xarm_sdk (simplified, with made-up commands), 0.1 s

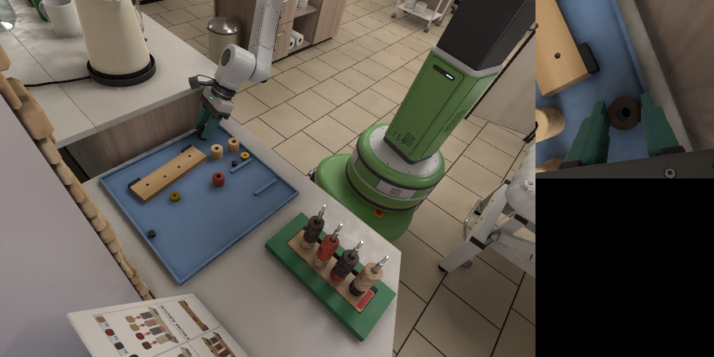R 796 -161 754, 49 6 -87, 11 -99 0, 33. Base. Camera 1004 497 1366, -38 -52 -77, -88 47 11
arm.set_servo_cartesian([796.2, -161.1, 754.1, -179.7, -29.9, 6.4])
arm.set_gripper_position(303)
base.move(0.0, 0.0, 0.0)

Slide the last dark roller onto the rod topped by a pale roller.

arm.set_servo_cartesian([796.3, -161.1, 765.7, -179.7, -29.9, 6.4])
arm.set_gripper_position(212)
base.move(0.2, 0.1, 0.0)
